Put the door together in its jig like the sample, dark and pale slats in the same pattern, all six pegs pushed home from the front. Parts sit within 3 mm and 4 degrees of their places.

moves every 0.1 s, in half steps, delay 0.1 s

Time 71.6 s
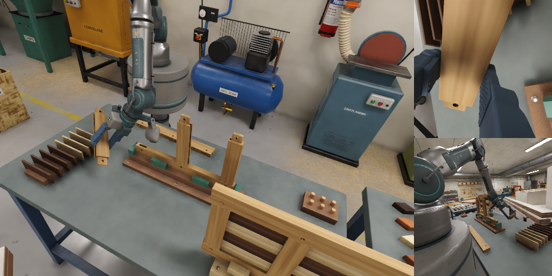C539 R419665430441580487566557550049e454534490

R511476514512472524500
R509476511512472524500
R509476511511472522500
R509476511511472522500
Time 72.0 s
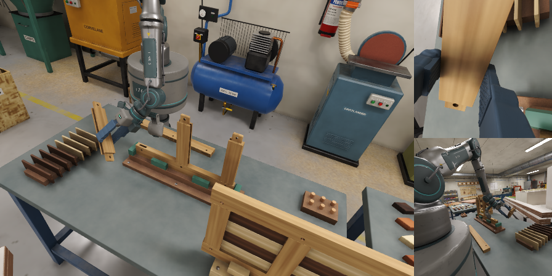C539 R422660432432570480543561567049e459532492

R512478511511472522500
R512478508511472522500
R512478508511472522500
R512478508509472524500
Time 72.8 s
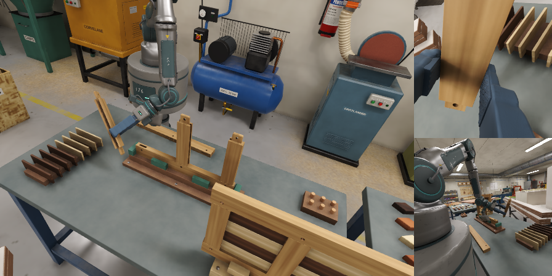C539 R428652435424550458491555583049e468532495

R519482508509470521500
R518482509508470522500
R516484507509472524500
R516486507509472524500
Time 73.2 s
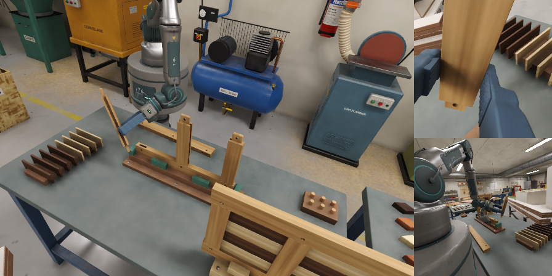C539 R431649436427542446467547582049e471531496

R519486508508472522500
R519488508508470522500
R519490508509470524500
R518490506508470522500
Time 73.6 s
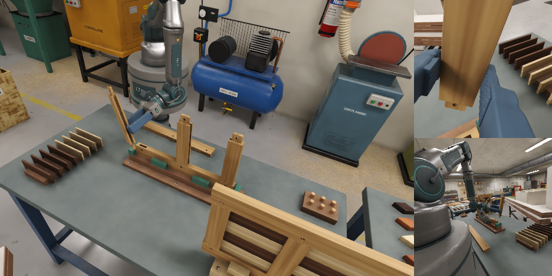C539 R436647437433534434443534575049e473532496

R521490506508472522500
R522492508508472522500
R523494509508470522500
R523496509507470521500
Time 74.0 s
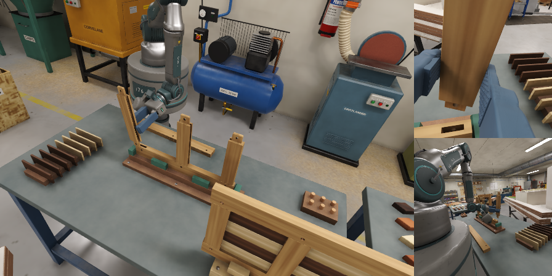C539 R441646438445528421422516560049e475534495

R523498509508472519500
R520498509506478516500
R515498509503484510500
R508498506502490506500
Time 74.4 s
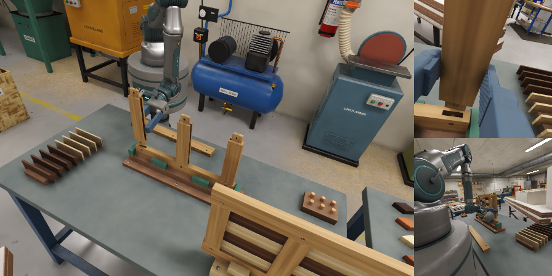C539 R445646439456526414411503546049e475535494

hold
hold
hold
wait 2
R497496503
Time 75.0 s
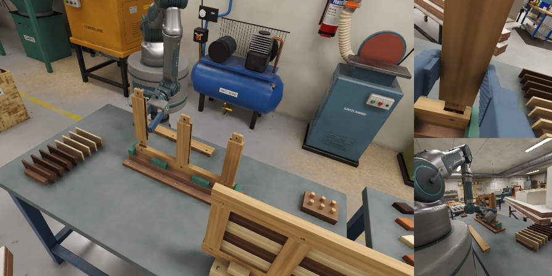C539 R447646440459526412409500542049e474535494

hold
hold
hold
R500500503
R501504502497498500500
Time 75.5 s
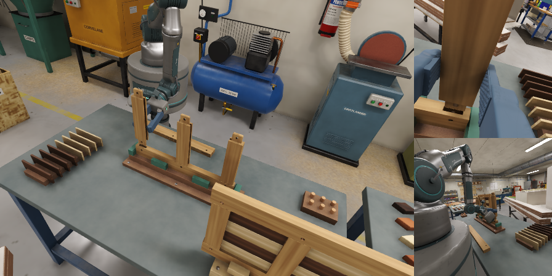C539 R446646440459526412409500542049e474536494

R501506502
R498508501
R498510501
R500510503
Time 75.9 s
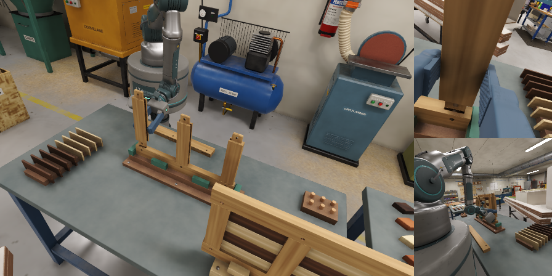C539 R446648439460525412409501541049e475539492

R500508503
R498508504
R498508504
R500508503
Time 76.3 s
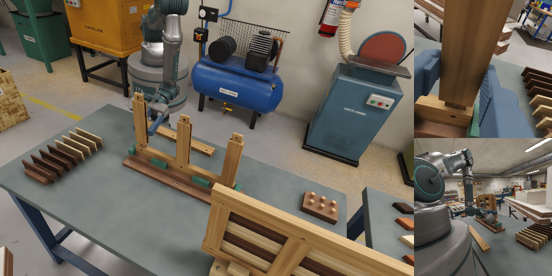C539 R447651439460525412409501542049e475541491

R498508501
R498508501
R500510503
R500510503
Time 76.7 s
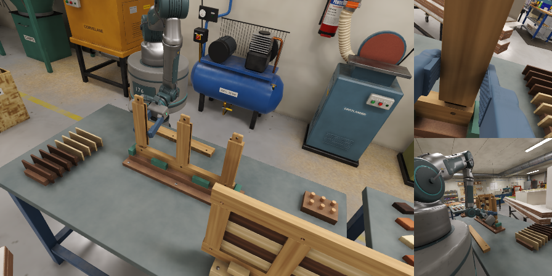C539 R446653439460525412409501541049e475543490

R500508503
R498508504
R498506504
hold
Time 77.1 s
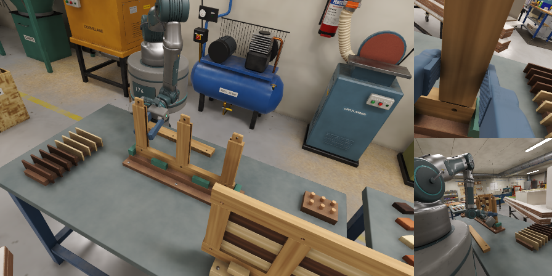C539 R447655439460525412409501542049e476546489

hold
R500498503
hold
hold
hold
R500496503
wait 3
R500498503500500500511
hold
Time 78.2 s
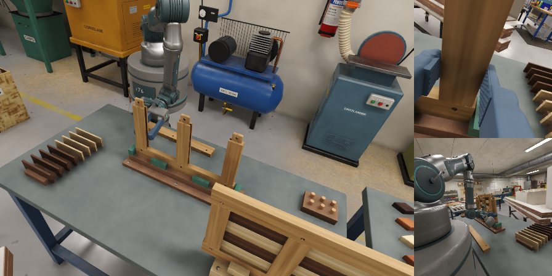C539 R447655439460525412409501542049e476546489

hold
hold
R498496504
R502496519
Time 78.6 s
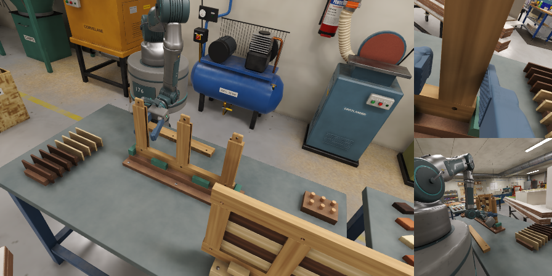C539 R447656440460525412409501542060e476546489

R508498535
R511500551502504499500
R506500560506508498500
R484502560512516498500
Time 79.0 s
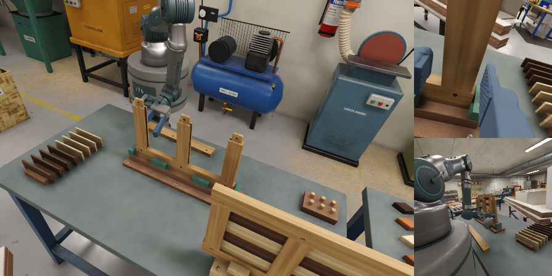C539 R448656449458527413410501544060e483546491

R459504554517524496500
R444506546521530493500
R443504541521532493500
R445506537519532492500
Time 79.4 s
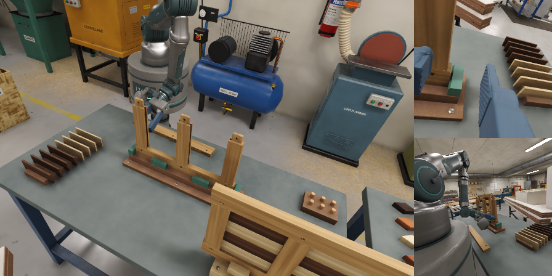C539 R440657458445538425419497558060e482541494

R447506533518532490460
R448506528518532490460
R448506522517532489460
R446506513515532487460
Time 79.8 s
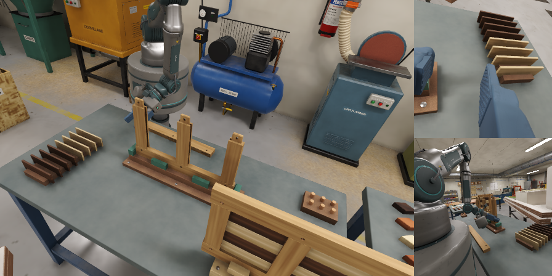C539 R429659464433550445434493574051e475533496

R444506505514532486474
R440504493513532484500
R436502485510532484500
R431500476509532482500
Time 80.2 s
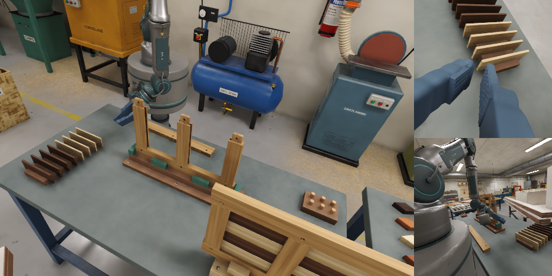C539 R415661463429563470454491589013e459526496

R426498470506532482500
R425498466503532482500
R427498464502530480500
R430500462499530480500
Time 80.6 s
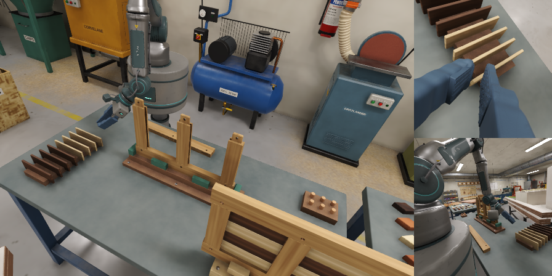C539 R399661455433574489475492596013e443525496

R433502459495530478500
R438506456495530478500
R438506450495528478500
R437508443496528480500
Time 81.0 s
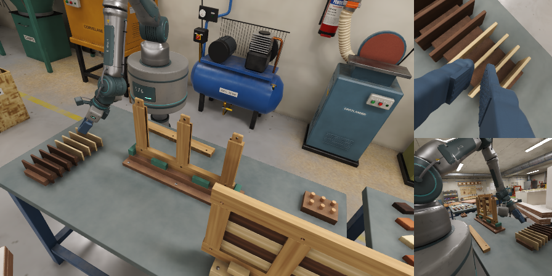C539 R387662447443582500494496600013e433527496

R436508438496528480500
R438514437495528478500
R438516437494528477500
R443518441494526474500
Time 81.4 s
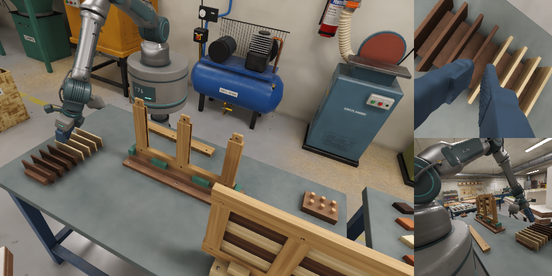C539 R372665432460591509517497598013e418540490

R450520443493524472500
R456522446490522472500
R458522449487520475500
R462520451486518473500
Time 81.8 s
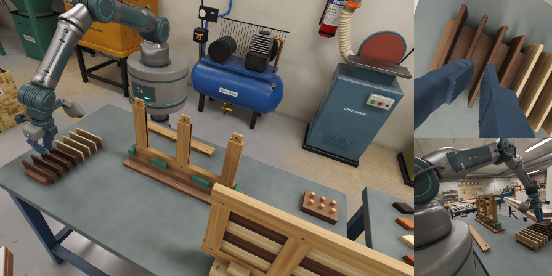C539 R361670420481598509533497594013e406555487

R467518454484518474500
R475518463485514479500
R485516476487510485500
R495508488492504491500
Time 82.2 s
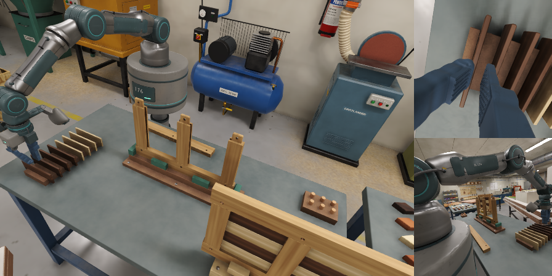C539 R356675412498600501542499591013e398569487

R499500496
hold
hold
hold
hold
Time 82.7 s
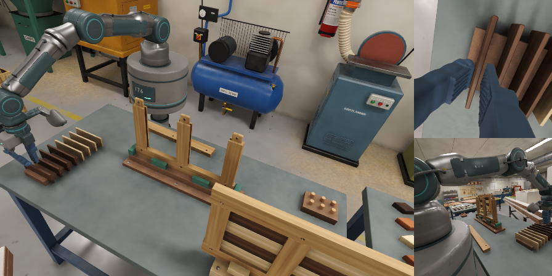C539 R355675411500600500543500590013e397570487

R504496502
R505496503
hold
R503498503
hold
